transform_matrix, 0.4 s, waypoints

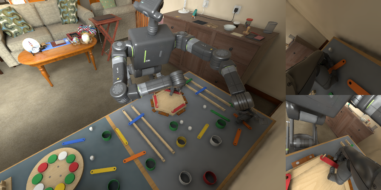R 376 39 14, -6 -6 -100, -74 67 0, 13, tips 17 27 106, 17 66 108, 7 44 74, -10 40 66, -22 40 58. L 700 295 -5, 0 0 -100, 5 -100 0, 4, tips 18 -33 106, 18 -60 107, 7 -44 65, -10 -41 58, -21 -41 53. Base. Camera 940 -333 637, -68 20 -70, 31 95 -3
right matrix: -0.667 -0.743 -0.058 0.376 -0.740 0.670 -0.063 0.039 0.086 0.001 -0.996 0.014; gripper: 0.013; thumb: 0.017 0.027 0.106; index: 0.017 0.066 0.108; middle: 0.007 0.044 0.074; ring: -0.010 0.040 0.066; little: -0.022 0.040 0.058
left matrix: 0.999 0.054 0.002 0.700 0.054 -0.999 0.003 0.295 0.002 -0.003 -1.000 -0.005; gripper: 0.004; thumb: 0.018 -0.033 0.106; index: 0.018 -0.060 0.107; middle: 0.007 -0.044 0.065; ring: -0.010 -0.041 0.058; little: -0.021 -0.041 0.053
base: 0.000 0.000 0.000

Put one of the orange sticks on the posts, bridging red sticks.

right matrix: -0.707 -0.704 -0.064 0.384 -0.702 0.710 -0.061 0.030 0.088 0.001 -0.996 0.032; ring: -0.010 0.040 0.065; little: -0.021 0.039 0.059
left matrix: 0.999 0.051 0.000 0.700 0.051 -0.999 0.002 0.293 0.000 -0.002 -1.000 0.003; gripper: 0.000; thumb: 0.017 -0.035 0.105; index: 0.018 -0.055 0.106; middle: 0.007 -0.045 0.064; little: -0.021 -0.041 0.052
